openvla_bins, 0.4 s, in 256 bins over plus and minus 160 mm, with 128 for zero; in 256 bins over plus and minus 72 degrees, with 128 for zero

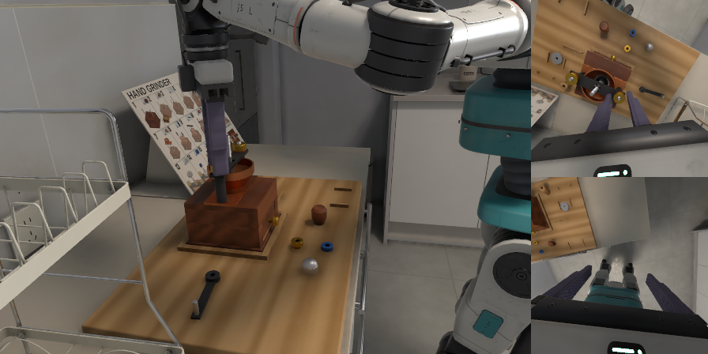R 305 -333 948, 5 92 38, 58 -34 74, 128. L -78 -23 677, 5 92 38, 29 35 -89, 35. Base. Camera 415, -5 -92 -38

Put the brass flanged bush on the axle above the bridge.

128 128 128 128 128 128 255 129 115 123 128 128 128 70 128 128 128
